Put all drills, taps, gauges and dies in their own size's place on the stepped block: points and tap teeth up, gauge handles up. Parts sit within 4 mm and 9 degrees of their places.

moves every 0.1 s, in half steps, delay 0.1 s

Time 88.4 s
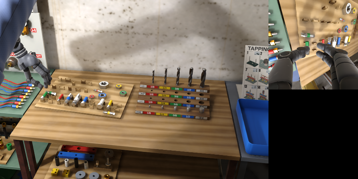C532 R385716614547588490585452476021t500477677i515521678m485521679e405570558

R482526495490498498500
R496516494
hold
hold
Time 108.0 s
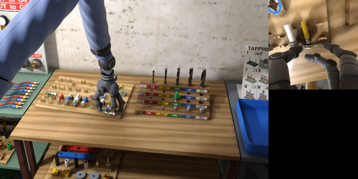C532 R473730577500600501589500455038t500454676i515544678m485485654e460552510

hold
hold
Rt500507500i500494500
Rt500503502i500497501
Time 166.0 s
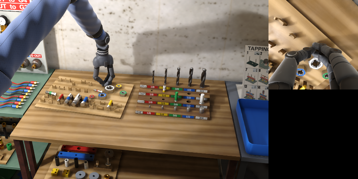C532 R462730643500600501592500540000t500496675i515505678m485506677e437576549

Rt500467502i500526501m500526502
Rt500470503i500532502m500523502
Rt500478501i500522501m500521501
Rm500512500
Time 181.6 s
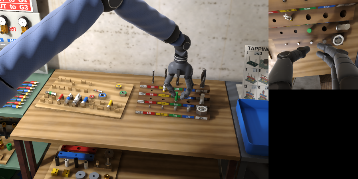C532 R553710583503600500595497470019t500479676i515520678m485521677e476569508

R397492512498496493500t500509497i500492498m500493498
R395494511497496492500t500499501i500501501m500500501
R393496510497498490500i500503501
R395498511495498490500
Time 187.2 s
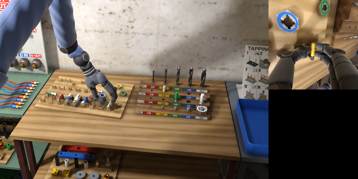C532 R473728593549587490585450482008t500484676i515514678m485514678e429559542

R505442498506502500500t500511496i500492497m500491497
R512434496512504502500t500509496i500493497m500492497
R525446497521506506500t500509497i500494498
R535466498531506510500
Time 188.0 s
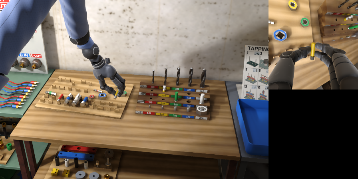C532 R483714594542589515586466463008t500483676i515515678m485514678e443545520

R538486495539502504500t500509496m500493497
R540488496539502504500t500511496i500492497m500492497
R542490497538502502500t500512495m500491497
R546490498537500499500t500513494i500491496m500490496
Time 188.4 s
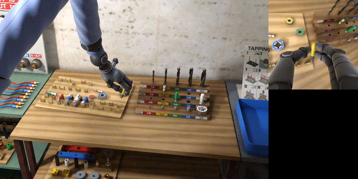C532 R492712594539583539586481453008t500483676i515514678m485514678e455544506

R546492498537500497500
R548494499538502495500t500513495
R548496499537504493500
R550496498538504489500
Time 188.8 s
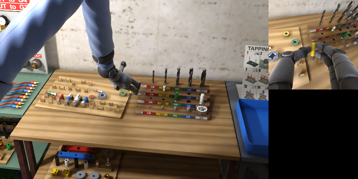C532 R502711595542569559585492449008t500484676i515514677m485514678e466548496

R552496499537504487500
R554498499535506486500
R555500502534506483500
R555502502532508482500
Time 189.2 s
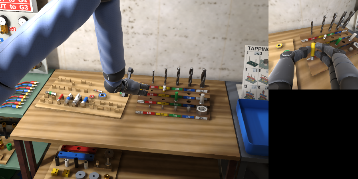C532 R514710596550548572583498444008t500484676i515514677m485514678e475557495

R557504503531510480500
R557504503530510477500
R559506503530512477500
R556508504528512477500
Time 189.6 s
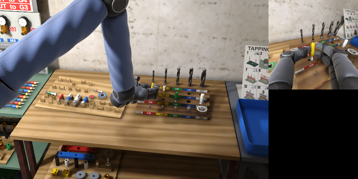C532 R526711596560523576579499438008t500484676i515514677m485514678e480571504

R554516506526512478500
R549526506521512480500
R536530507514508486500
R519530505507504492500
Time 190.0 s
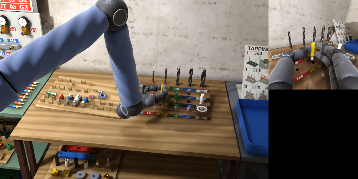C532 R538714598568502573573499432008t500484676i515514677m485514678e479589520

R506516500504502495500t500511496i500492498m500491497
Rt500510496i500493498m500492497
Rt500509496i500494498m500493497
hold
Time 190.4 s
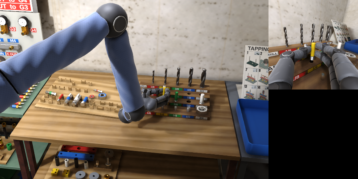C532 R540718599569499572572499431008t500483676i515515678m485514678e478597525

hold
hold
R496498499
hold
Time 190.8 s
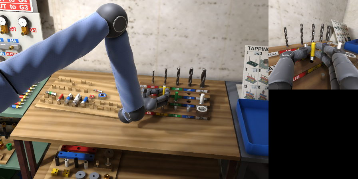C532 R540718599569499572572499431008t500483676i515515678m485514678e479598525

hold
R497496497
hold
hold
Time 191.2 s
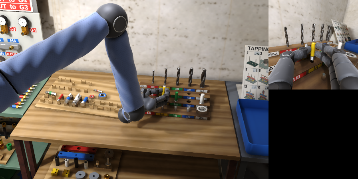C532 R539718599569499572572499431008t500483676i515515678m485514678e479598525

hold
hold
hold
hold
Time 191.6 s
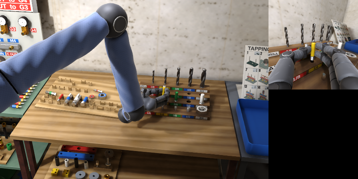C532 R539718599569499572572499431008t500483676i515515678m485514678e479598525

hold
R498496495
hold
hold
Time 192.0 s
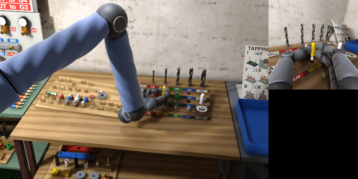C532 R539718599569499572572499431008t500483676i515515678m485514678e478598525

hold
hold
hold
hold
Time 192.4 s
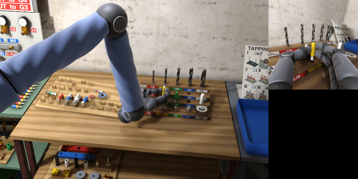C532 R539718599569499572572499431008t500483676i515515678m485514678e478598525

R500500496
R500502496499498497500
R499504497500498496500
R499506497
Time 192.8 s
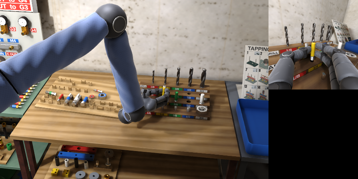C532 R539718599569498573573497431008t500483676i515515678m485514678e478598526

R500506496
R498506495
R498506495
R497508497
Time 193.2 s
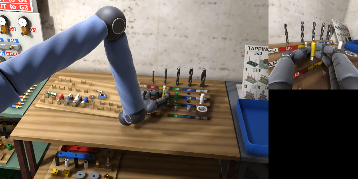C532 R539721599569498573573497431008t500483676i515515678m485514678e477601528

R498508495
R498510495
R500506496t500509497i500493497m500493498
hold
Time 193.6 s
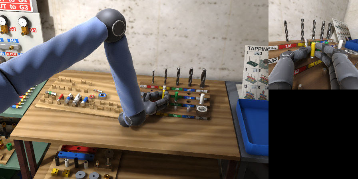C532 R539723599569498573573497431008t500483676i515515678m485514678e477604529

hold
hold
Rt500505498i500497499m500497499
Rt500500499i500500501m500500499
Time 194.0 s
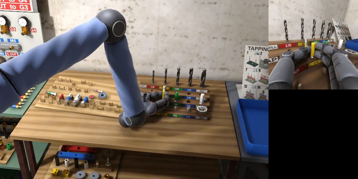C532 R539723599569498573573497431009t500483677i515515678m485514678e477604529

Rt500498500i500501500m500502500
Rt500497500i500502500m500503500
Rt500497500i500504499m500504500
Rt500497500i500504500m500504500
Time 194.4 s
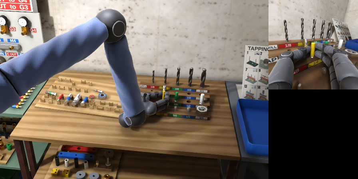C532 R539723599569498573573497431014t500480677i515516678m485516678e477604529

Rm500504500
Ri500502500
R491494490
R481486478e499506504
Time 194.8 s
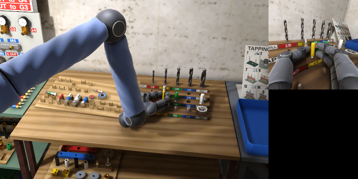C532 R539723599569498573573497431020t500478677i515520678m485521678e477604529

R475482471i500501500e487506517
R475480471e482510523
R481484478
hold
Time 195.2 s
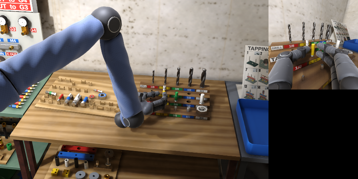C532 R535720594569498573573497431021t500478677i515521678m485521678e473603533

R498496493
hold
hold
R487480489500500500500t500492500i500508500m500508500
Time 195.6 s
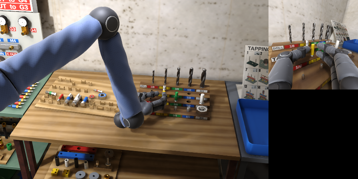C532 R534720594569498573573497431021t500478677i515521678m485521678e471604536

R475464486497496503500t500486500i500514500m500514500e493454491
R460460493490490509500e490418475
R449466498484484513500e500400455
R443474504480482518500e510398435
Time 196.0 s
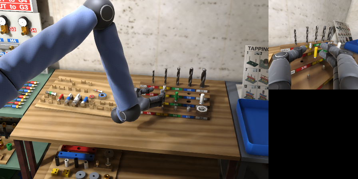C532 R528714594565504576576497435046t500465677i515533678m485533678e467595536

R443484508477480521500
R444488511474480522500
R443488514471480521500
R440488516469480518500e483416449
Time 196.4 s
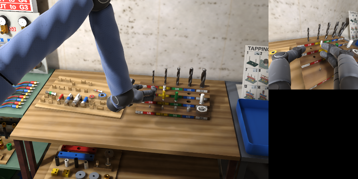C532 R516712596552526582585499447048t500464677i515535678m485535678e465574525

R442488516469482518500e478426457
R445490515469484520500
R445490515466484517500
R444492517466484517500
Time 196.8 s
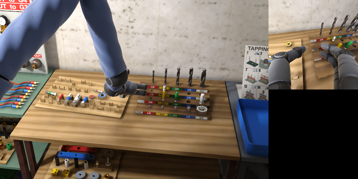C532 R504711600537550579591500458048t500464677i515535678m485535678e459557516

R443492519466486515500
R446494518465488514500
R447496516465488514500
R449496517465490514500
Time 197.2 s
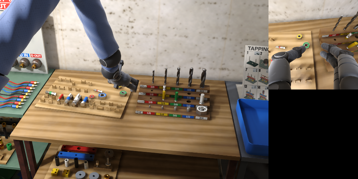C532 R492711604523571566594500467048t500464677i515535678m485535678e447545516

R450498517463490512500
R449500517463492512500
R448500518463492512500
R450500517463494512500
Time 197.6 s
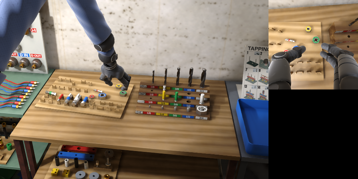C532 R481711608512587547596501473048t500464677i515535678m485535678e436541520

R453502516463494512500
R453502516463496512500e470528551
R453504516463496512500
R456510515465496508500
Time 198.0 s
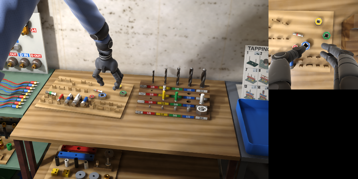C532 R470713612503598522597502475048t500464677i515535678m485535678e428543528

R463516513469496507500
R474524507480498507500
R487528501490498505500
R494518498
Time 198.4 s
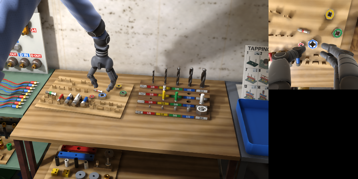C532 R463718614498600503597503477048t500464677i515535678m485535678e424550537

hold
R499496497500500500500
hold
hold
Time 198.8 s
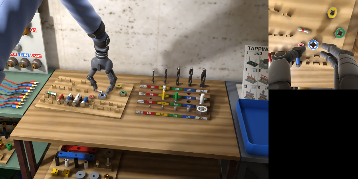C532 R462719614497600501597503477048t500464677i515535678m485535678e424552539

hold
hold
hold
R501496498
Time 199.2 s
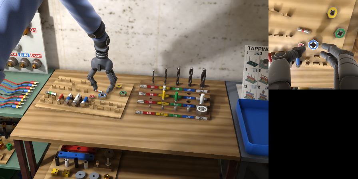C532 R462720614497600501597503477048t500464677i515535678m485535678e424552539

hold
hold
hold
hold
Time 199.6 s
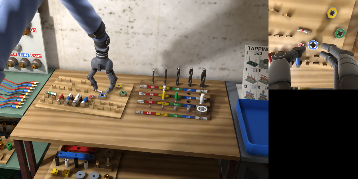C532 R462720614497600501597503477048t500464677i515535678m485535678e424552539

hold
hold
R501510498
R500524500
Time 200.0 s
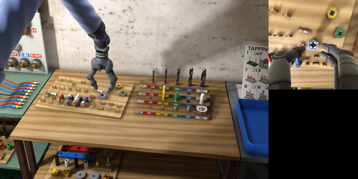C532 R462720615497600501597503477048t500464677i515535678m485535678e424552539

R500532500503498499500
R499530497
R498524495500500500500
R500518496
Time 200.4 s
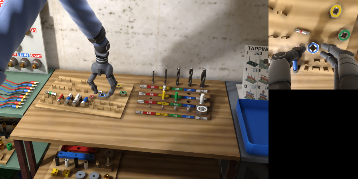C532 R462727615498600502598503478048t500464677i515535678m485535678e426556542

hold
hold
R499496497
hold
